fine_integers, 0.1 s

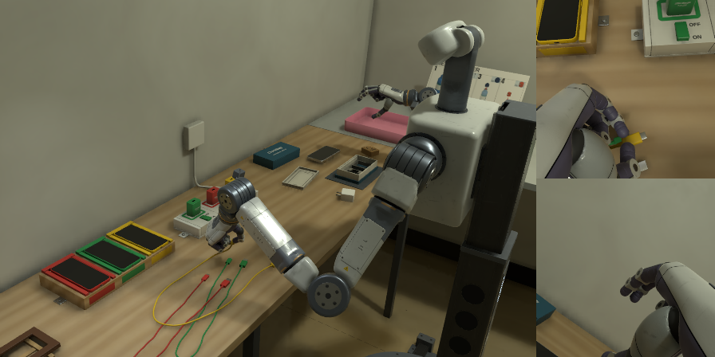R 458 -521 221, 70 11 -70, 70 10 71, 69, tips 15 5 124, 23 88 126, 6 89 125, -10 40 66, -22 40 59. L 480 329 51, -22 -47 -86, -88 -29 38, 1, tips 18 -34 107, 18 -56 108, 6 -45 63, -10 -42 56, -22 -42 51. Base. Camera -246 1421 894, 45 -78 -44, -85 -52 5
45829,-52081,22142,16398,19036,7981,6873,1458,479,12407,2327,8846,12567,616,8858,12534,-975,3999,6579,-2153,3951,5942,48021,32912,5149,21682,-14375,1133,143,1768,-3426,10661,1848,-5606,10837,636,-4532,6275,-1038,-4238,5584,-2210,-4159,5116,0,0,0

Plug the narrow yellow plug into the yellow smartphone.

45823,-52072,22140,16399,19038,7982,6850,1397,542,12369,2322,8841,12570,620,8918,12536,-978,3991,6573,-2136,3952,5954,49820,34964,5286,22548,-12161,1554,0,1798,-4091,10339,1966,-4998,10483,636,-4449,6324,-1058,-4263,5552,-2151,-4166,5181,-1,9,0
